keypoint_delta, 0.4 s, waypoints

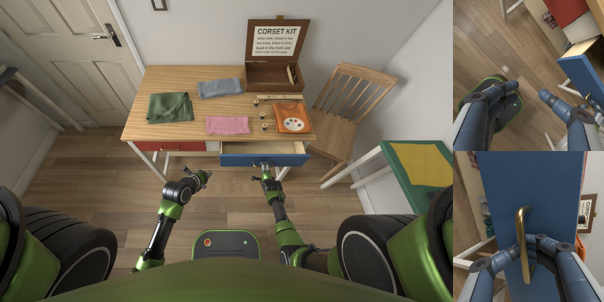R 219 941 450, 0 30 95, 0 -95 30, 0, tips 0 -8 139, 12 -1 140, -12 -2 140. L -114 782 280, 1 96 27, 72 -19 67, 32, tips 0 25 145, 12 -24 146, -12 -24 146. Base. Head 0 60. Camera 1647, 0 87 50, 100 0 0

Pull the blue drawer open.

R500499486501501500501501500t500511494i500498499m500497498 L500500500500500499500500499t500500500i500500500m500500500 B500500500 E501500
